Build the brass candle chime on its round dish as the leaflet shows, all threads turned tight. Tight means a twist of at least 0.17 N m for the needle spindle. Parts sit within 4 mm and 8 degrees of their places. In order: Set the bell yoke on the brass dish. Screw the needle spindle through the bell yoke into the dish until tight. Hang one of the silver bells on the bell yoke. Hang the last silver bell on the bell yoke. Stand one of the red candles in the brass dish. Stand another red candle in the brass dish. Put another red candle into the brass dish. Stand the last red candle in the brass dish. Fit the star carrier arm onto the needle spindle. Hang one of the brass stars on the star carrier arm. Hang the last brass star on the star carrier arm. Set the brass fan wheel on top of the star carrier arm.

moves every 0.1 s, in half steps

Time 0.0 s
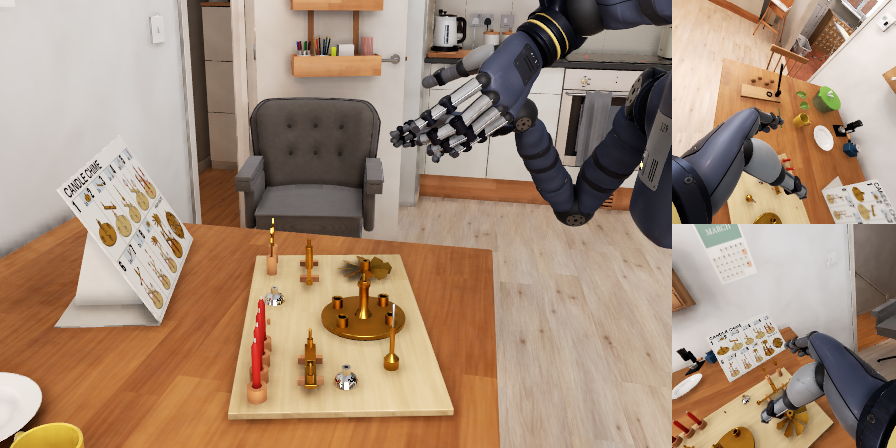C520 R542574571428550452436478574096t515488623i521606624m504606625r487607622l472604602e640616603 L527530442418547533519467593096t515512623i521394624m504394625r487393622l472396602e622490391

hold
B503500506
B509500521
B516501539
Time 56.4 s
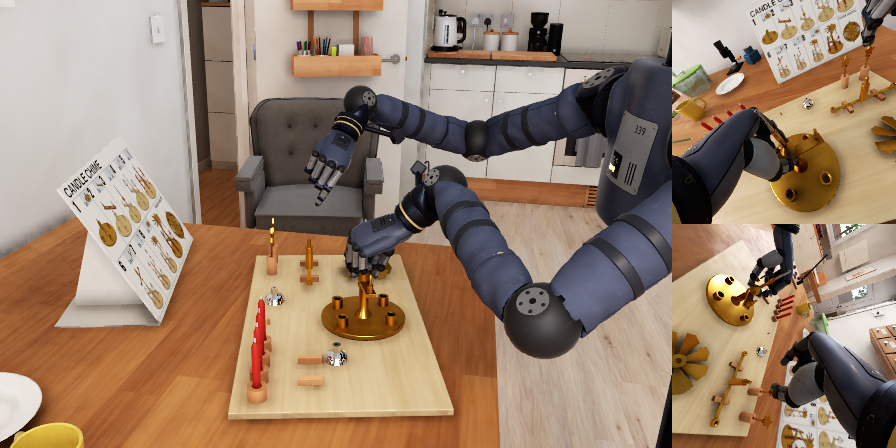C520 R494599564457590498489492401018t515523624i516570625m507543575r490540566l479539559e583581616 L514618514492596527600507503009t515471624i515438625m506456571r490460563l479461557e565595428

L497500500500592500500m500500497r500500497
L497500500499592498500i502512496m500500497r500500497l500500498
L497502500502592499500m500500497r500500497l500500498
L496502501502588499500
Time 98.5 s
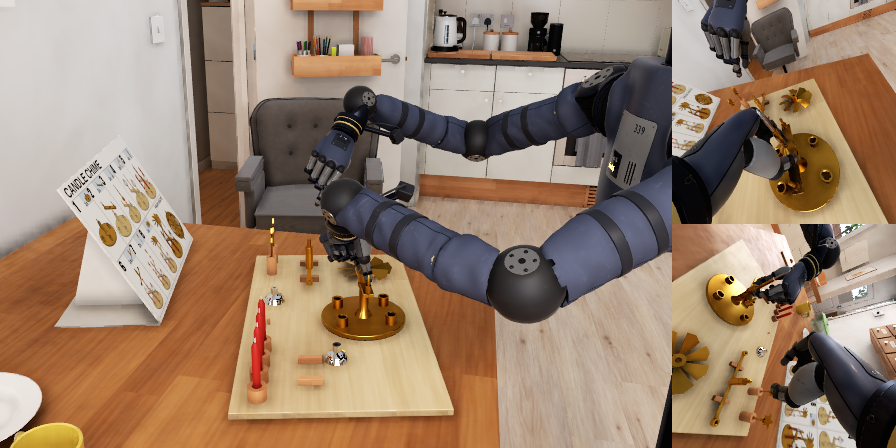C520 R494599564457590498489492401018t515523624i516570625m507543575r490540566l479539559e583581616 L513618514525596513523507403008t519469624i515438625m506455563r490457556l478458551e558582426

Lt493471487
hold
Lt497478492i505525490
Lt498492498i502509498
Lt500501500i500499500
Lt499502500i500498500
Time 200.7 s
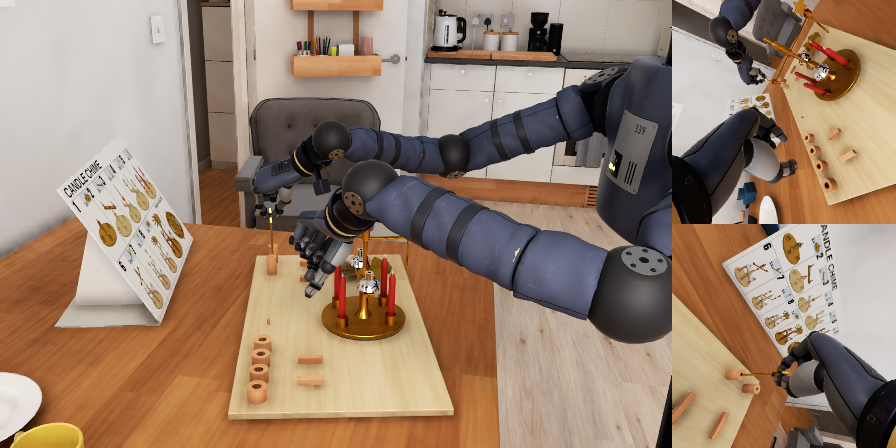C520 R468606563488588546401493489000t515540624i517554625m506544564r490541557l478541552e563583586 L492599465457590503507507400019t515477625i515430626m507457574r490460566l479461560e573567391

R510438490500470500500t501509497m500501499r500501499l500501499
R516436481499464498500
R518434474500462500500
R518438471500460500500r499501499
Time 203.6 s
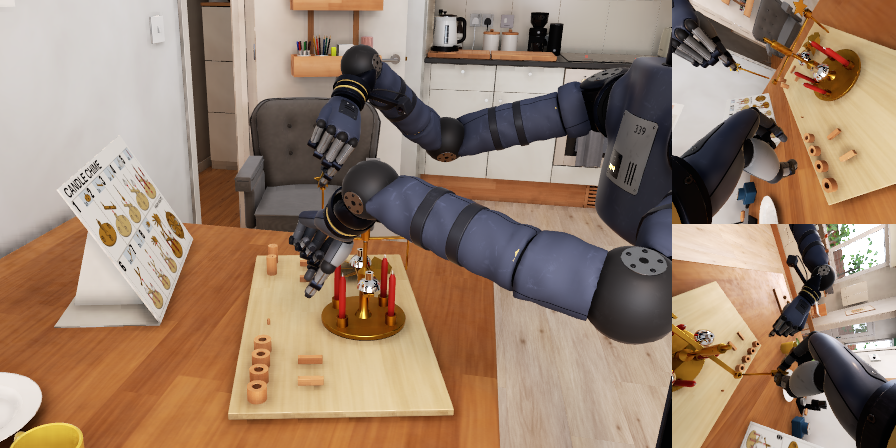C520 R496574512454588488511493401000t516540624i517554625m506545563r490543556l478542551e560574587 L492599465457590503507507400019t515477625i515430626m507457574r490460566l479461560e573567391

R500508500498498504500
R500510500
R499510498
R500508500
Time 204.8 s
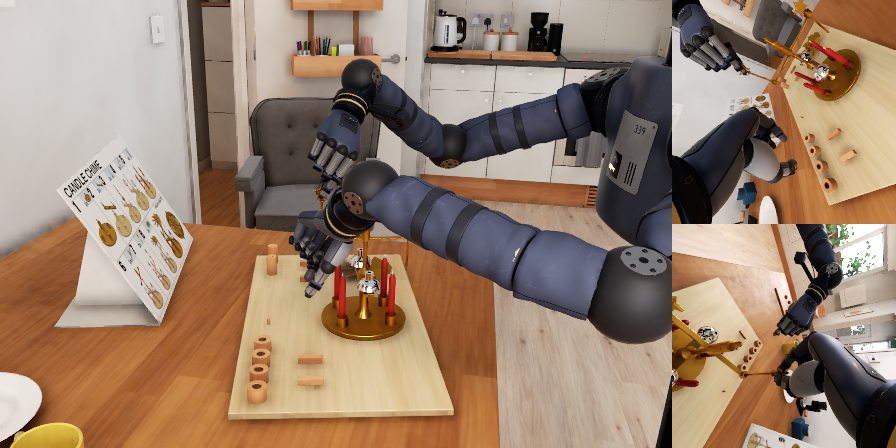C520 R495579512452587487512492401000t516540624i517554625m506545563r490543556l478542551e561578588 L492599465457590503507507400019t515477625i515430626m507457574r490460566l479461560e573567391

R500510500500502503500
R500510500
R500512500500500500500
R498512501
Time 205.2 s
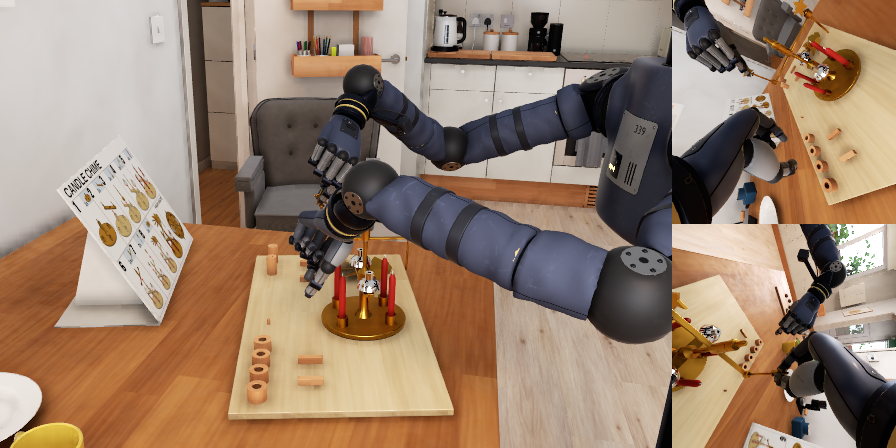C520 R495582512451587487512492401000t516540624i517554625m506545563r490543556l478542551e562579588 L492599465457590503507507400019t515477625i515430626m507457574r490460566l479461560e573567391

R500512500
R500510500
R501510502t503509497
R501510502
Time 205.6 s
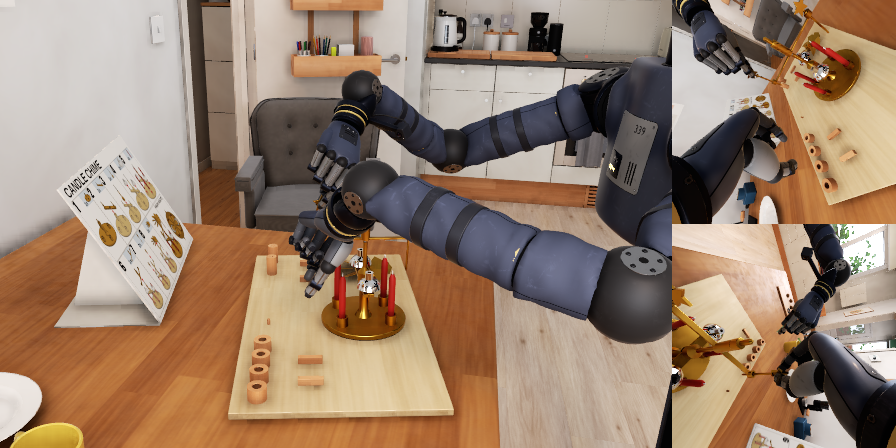C520 R495584512452587487512492401000t516540624i517554625m506545563r490543556l478542551e563581588 L492599465457590503507507400019t515477625i515430626m507457574r490460566l479461560e573567391

R500512500500502500500
R498512501
R500512500
R500510500
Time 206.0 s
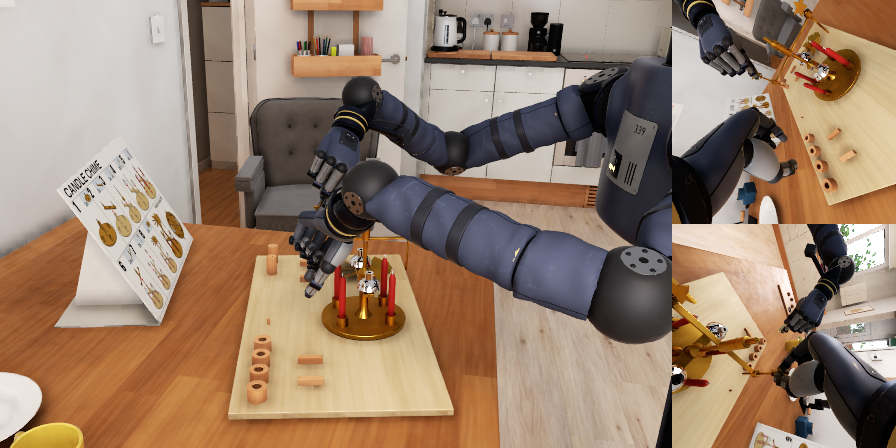C520 R495587512452587488511492401000t517540624i517554625m506545563r490543556l478542551e564582588 L492599465457590503507507400019t515477625i515430626m507457574r490460566l479461560e573567391

R500510500
R500510500
R500512500
R501512502
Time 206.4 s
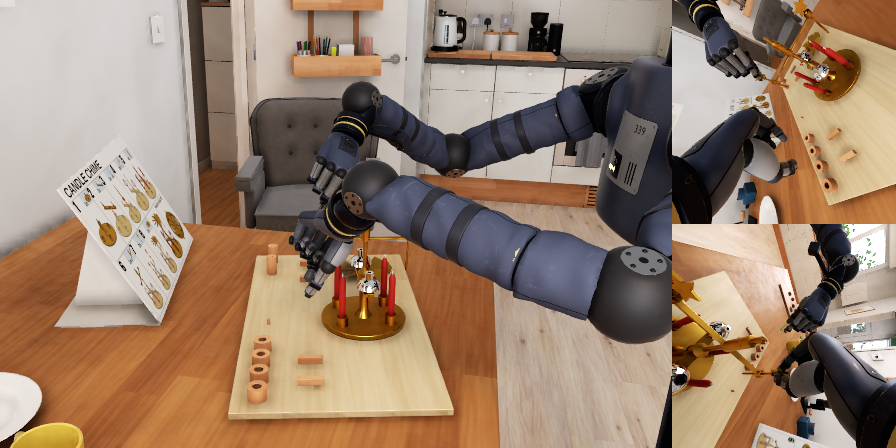C520 R495589512452587488511492401000t517540624i517554625m506545563r490543556l478542551e564583589 L492599465457590503507507400019t515477625i515430626m507457574r490460566l479461560e573567391

R501512502
R500510500
R500510500
R500510500
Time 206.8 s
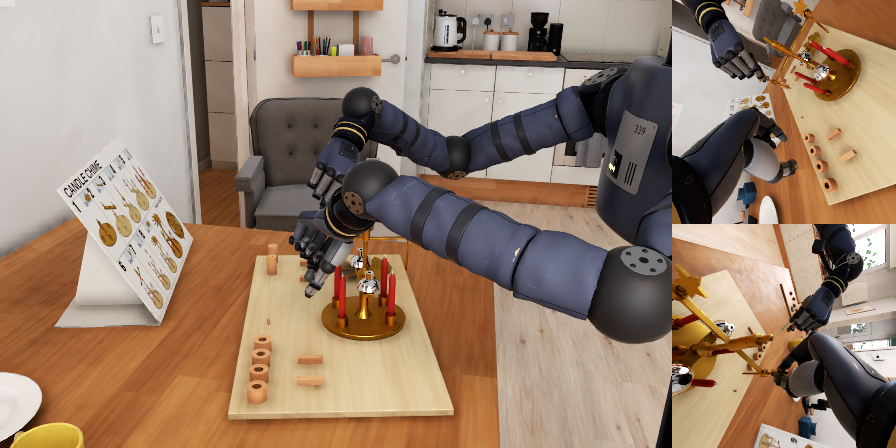C520 R495592512452587488511492401000t517540624i517554625m506545563r490543556l478542551e565584589 L492599465457590503507507400019t515477625i515430626m507457574r490460566l479461560e573567391

R500510500
R500510500500502500500
R500508500
R500506500
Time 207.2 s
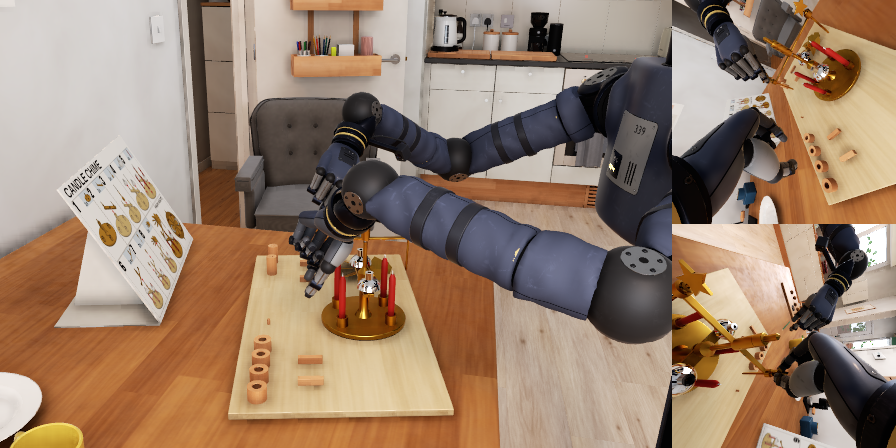C520 R495594512452587488510492401000t517540624i517554625m506545563r490543556l478542551e566586589 L492599465457590503507507400019t515477625i515430626m507457574r490460566l479461560e573567391

R500504500
hold
R500502500
hold
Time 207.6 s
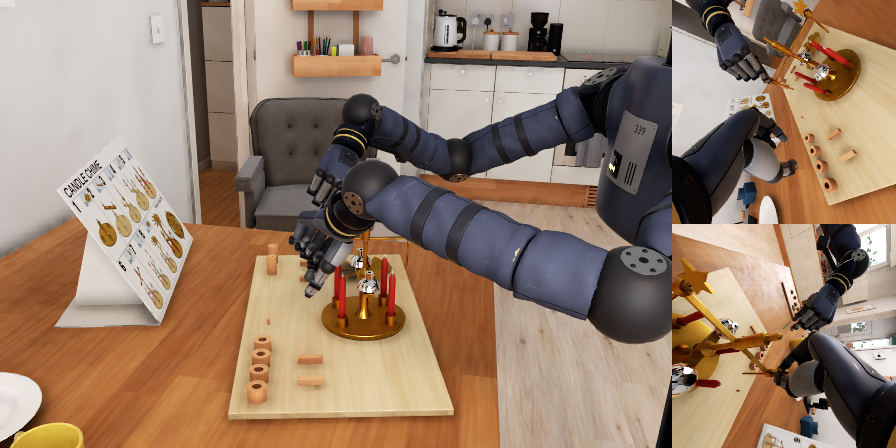C520 R495594512452587488510492401000t517540624i517554625m506545563r490543556l478542551e566586589 L492599465457590503507507400019t515477625i515430626m507457574r490460566l479461560e573567391

hold
hold
Rt500504499i500496499
Rt499500500i500499500
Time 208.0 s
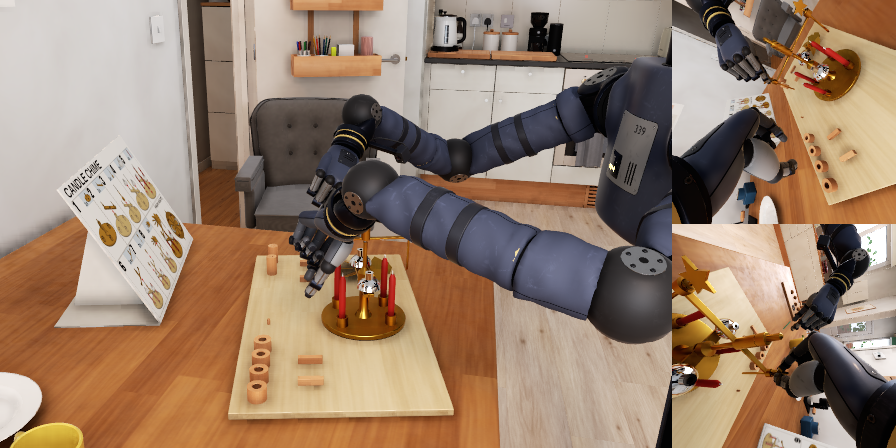C520 R495595512452587488510492401000t516540624i517554625m506545563r490543556l478542551e566586589 L492599465457590503507507400019t515477625i515430626m507457574r490460566l479461560e573567391

Rt500498500i500501500
Rt501497500i500503500
Rt501497500i500504500
Rt500495500i499505500m500500502r500499502l500499501
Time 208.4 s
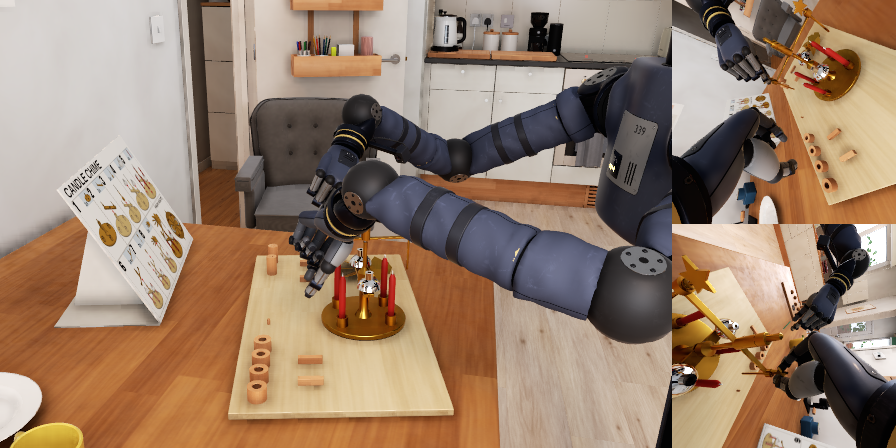C520 R495595512452587488510492401000t517536624i517557625m506545563r490543556l478542551e566586589 L492599465457590503507507400019t515477625i515430626m507457574r490460566l479461560e573567391

Rt499496500i499504500m500499505r500500504l501497503
Rt499497500i499503500m500499504r500499504l500499504
Rt499498500m500499507r500497504l501499503
Rr500497504l500501504
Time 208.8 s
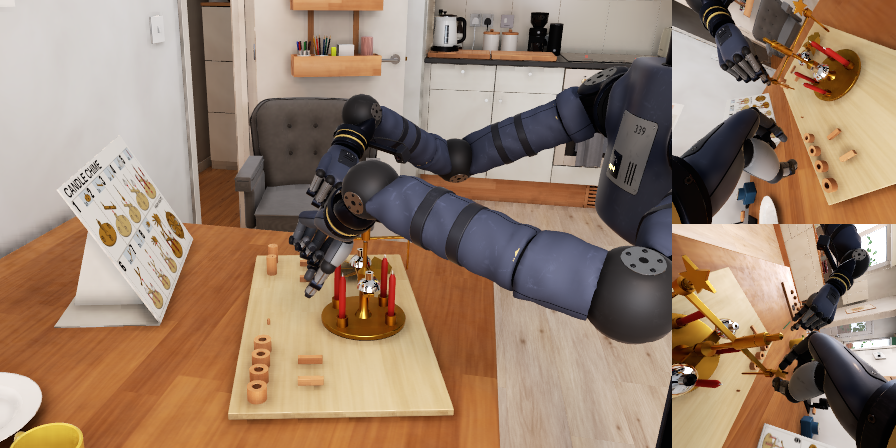C520 R495595512452587488510492401005t516532624i516562625m506543569r490541561l478540555e566586589 L492599465457590503507507400019t515477625i515430626m507457574r490460566l479461560e573567391

Rm500500505r500499505l501499504
Rl501499504
hold
Rl500500501
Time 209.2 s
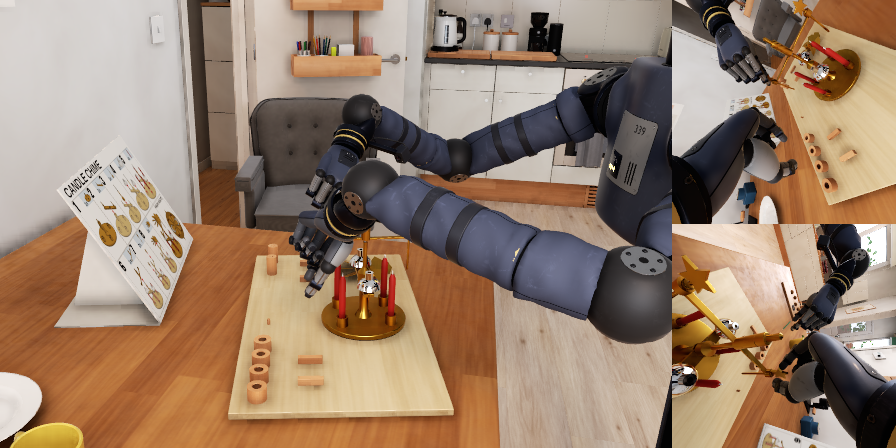C520 R495595512452587488510492401006t515532624i516562625m506543574r490540566l479539559e566586589 L492599465457590503507507400019t515477625i515430626m507457574r490460566l479461560e573567391

R501490502
R501472502
R501454504500502500500
R506444511500508500500
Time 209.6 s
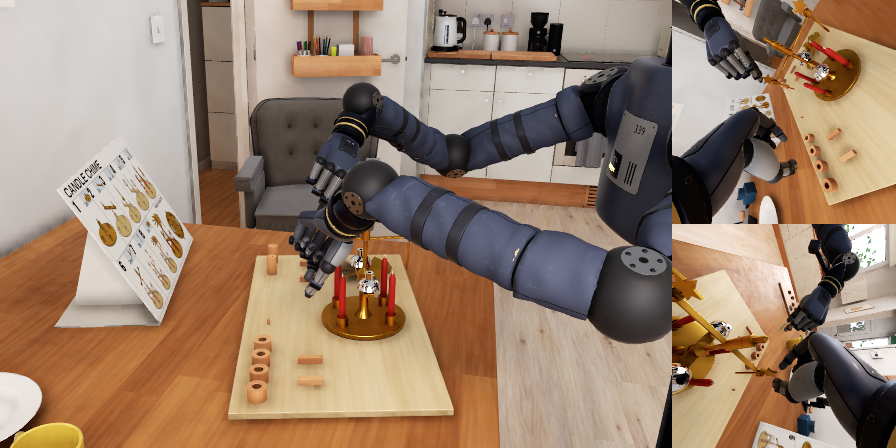C520 R495588513451587489509492401006t515532624i516562625m506543574r490540566l479539560e565583589 L492599465457590503507507400019t515477625i515430626m507457574r490460566l479461560e573567391

R515452534500516500500
R528474564499522498500
R537500587500526497500t499491500i499509500
R539516593500528497500t499490500i499510500e559510579
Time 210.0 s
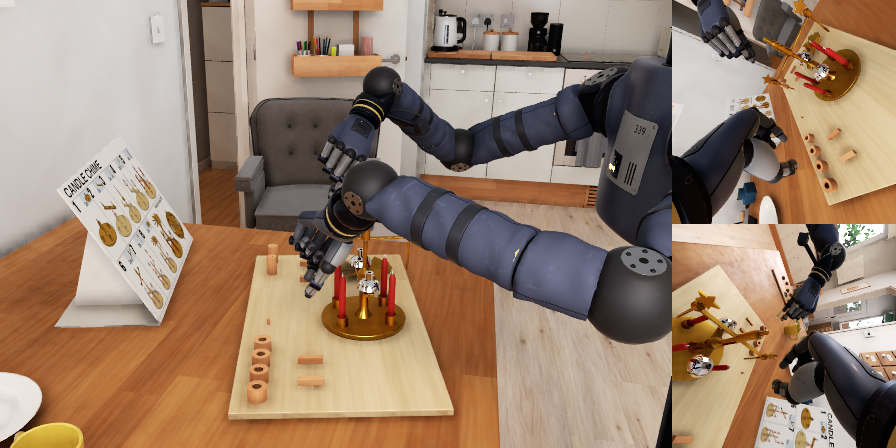C520 R501584527451587497492492401013t515527624i515567625m507543574r490540566l479539560e570583599 L492599465457590503507507400019t515477625i515430626m507457574r490460566l479461560e573567391

R539528588500530497500t500492500
R536536585500532497500
R535546581500532497500
R533550578499532498500
